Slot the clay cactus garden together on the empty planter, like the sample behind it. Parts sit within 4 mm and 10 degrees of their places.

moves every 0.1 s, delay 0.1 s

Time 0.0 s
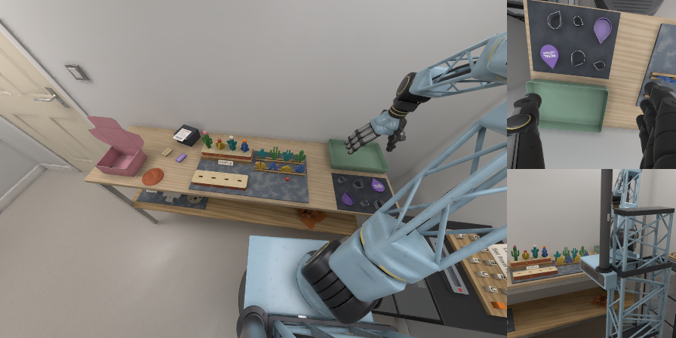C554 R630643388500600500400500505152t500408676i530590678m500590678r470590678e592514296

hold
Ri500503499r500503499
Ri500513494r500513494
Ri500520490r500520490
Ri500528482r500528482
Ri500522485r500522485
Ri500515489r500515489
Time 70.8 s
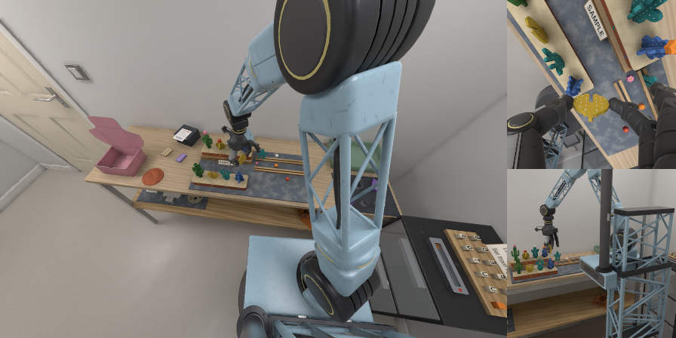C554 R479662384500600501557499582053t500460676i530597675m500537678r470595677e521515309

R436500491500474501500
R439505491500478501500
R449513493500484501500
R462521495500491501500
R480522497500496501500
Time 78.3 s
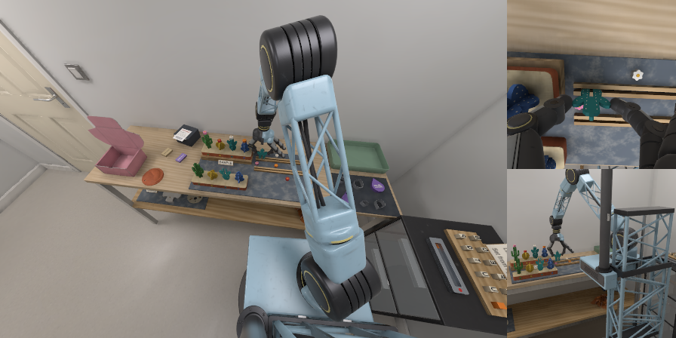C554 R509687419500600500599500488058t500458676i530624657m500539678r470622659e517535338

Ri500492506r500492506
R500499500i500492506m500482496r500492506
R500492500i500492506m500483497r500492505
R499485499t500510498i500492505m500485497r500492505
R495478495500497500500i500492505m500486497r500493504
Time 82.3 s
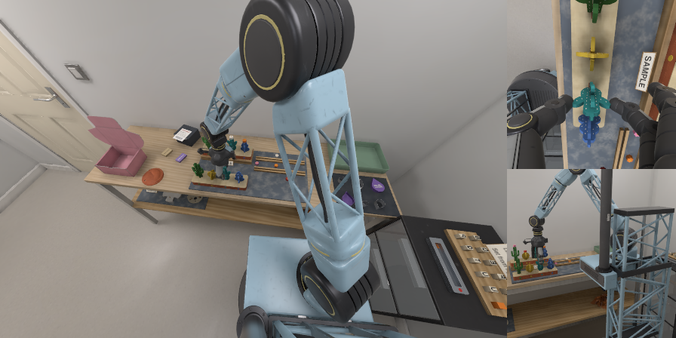C554 R459678377500600501512499599055t500460676i530594676m500538678r470594676e511523318

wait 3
R500500500t500507499m500489498
R500501500t500502500m500496500
Rt500499500m500501500
hold
Rt500499500m500501500
Rt500499500m500501500
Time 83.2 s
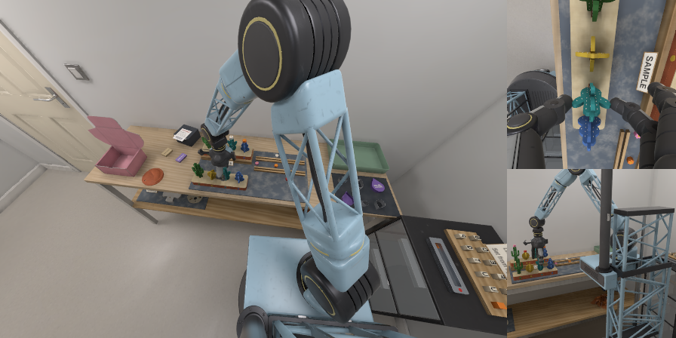C554 R459680377500600501512499599058t500458676i530594676m500540678r470594676e511524319

Rt500497500i500502499m500503500r500502499
Rt500493500i500511494m500507500r500511495
Rt500492500i500520489m500507500r500516491
Rt500495500i500520488m500505500r500521488
R500499500i500515491r500519487
R500492500i500512492r500514490
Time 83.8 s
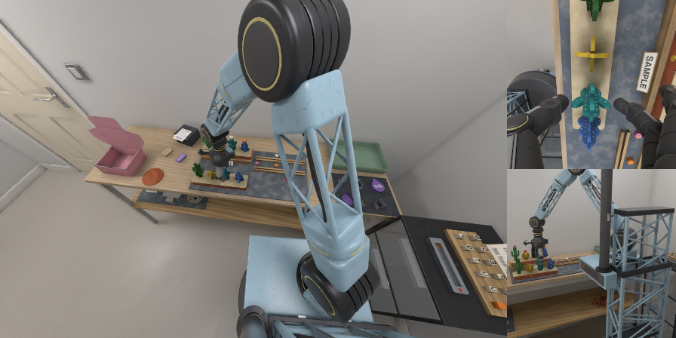C554 R459680377500600501512499599072t500451676i530611667m500546678r470609668e511524319

R500482500i500509493r500508493
R501472500
R502467500r500503498
R515473501500503500500i500503497
R534485501500506500500t500501500m500499500
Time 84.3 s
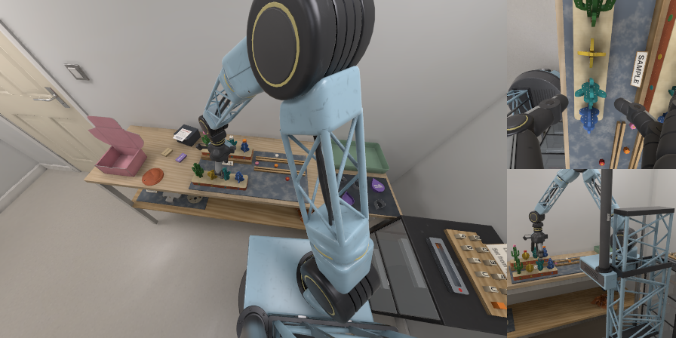C554 R460669377499600501512499599073t500451676i530622659m500547678r470624657e515519313

R551497502499511500500t500505500m500495500
R560505503499516500500t500508500m500492500
R564511503500521499500t500511500i500503497m500489500
R565514503500525499500t500512500m500489500
R564515503499527500500t500512500m500488500
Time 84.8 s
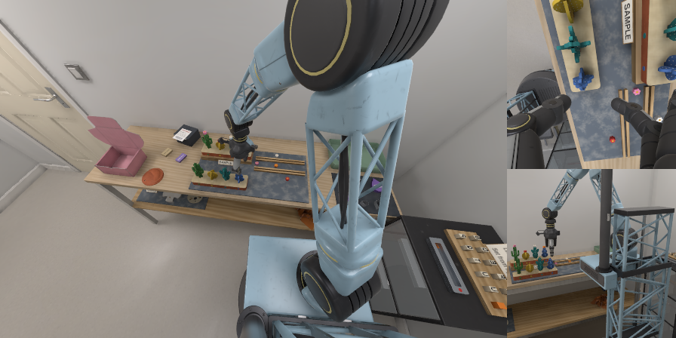C554 R486668378500600501536499593060t500457676i530622660m500540678r470625657e526514309

R563516503499527500500t500502499i500503497m500497499
R563518502500527499500t500505499i500501499m500491498r500497502
R562520502500527499500t500502500i500504497m500498500r500499500
R561523503500525500500t500504501m500497501r500501499
R559525503500522500500t500500501m500502501
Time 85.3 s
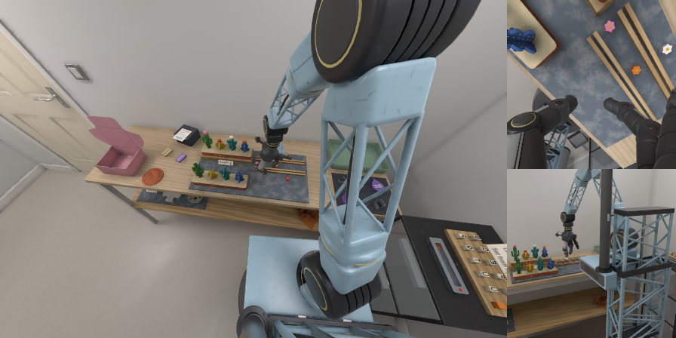C554 R521677380500600500577500563038t500467675i530621661m500528677r470622659e534514313

R551527502500516499500t500504499i500500499m500493498r500499501
R539528501500511499500t500501500i500501499m500499500r500500501
R523525501500506499500t500502499m500497499
R510520501t500506499i500497503m500493499r500496503
R502511500t500501500i500501500m500502500r500501499
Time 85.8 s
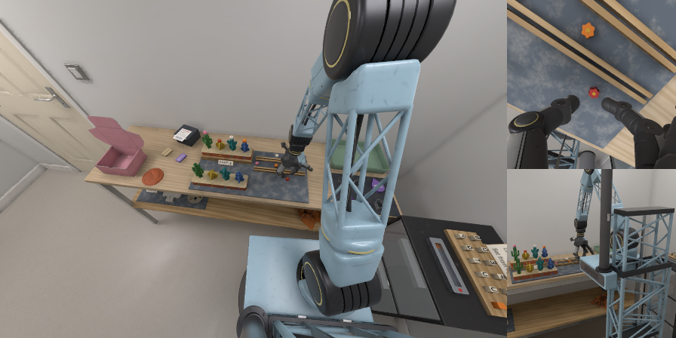C554 R545691381499600499592501539033t500469676i530625657m500526677r470624658e540521326

Rm500503501
Ri500502498
hold
R500501500
R500506500i500503497
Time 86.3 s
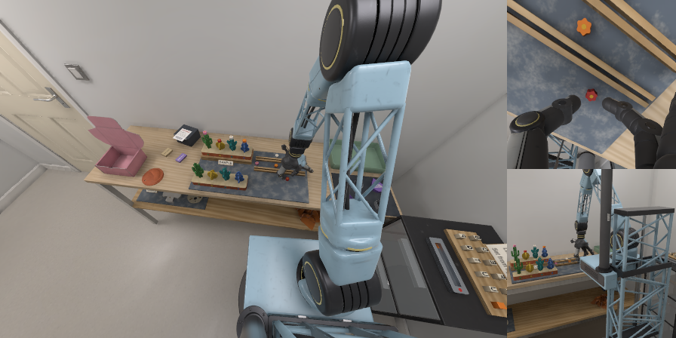C554 R545694382500600500592500540033t500471675i530623659m500527678r470624657e540522329

R500511500i500503497m500499500
R501513501t500504500m500496500
R501511500t500507500m500495500
R500507500t500506500i500503497m500495500
Rm500495500
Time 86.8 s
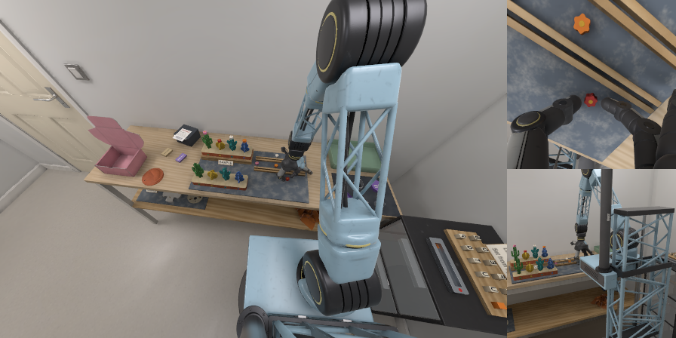C554 R546699382500600500592500540028t500473675i530622660m500525678r470624657e541525333

R500500500t500504500m500495500
Rt500501500m500498499
Rt500504499i500502498m500494498r500497503
Rt500506498i500498502m500490496r500493506
R500499500t500507498i500494505m500489497
